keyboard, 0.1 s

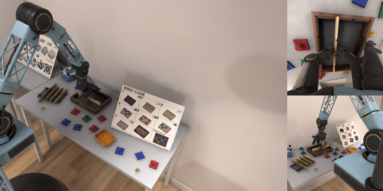R -293 1116 1238, 6 99 11, 52 -12 85, 0, tips 0 -11 175, 30 102 174, 0 10 177, -30 102 174. Camera 1987, 7 65 75, 99 -11 0

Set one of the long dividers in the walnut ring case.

> f1
